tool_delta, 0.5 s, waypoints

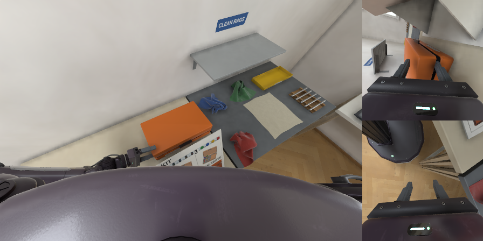R 337 738 -17, -15 97 20, 2 -20 98, 55. L -148 636 173, 85 33 41, -23 94 -27, 66. Base. Head 0 60. Camera 728, 0 87 50, 100 0 0

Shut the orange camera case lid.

R500500500500500500500 L500503498499499500501 B500500500 E500500
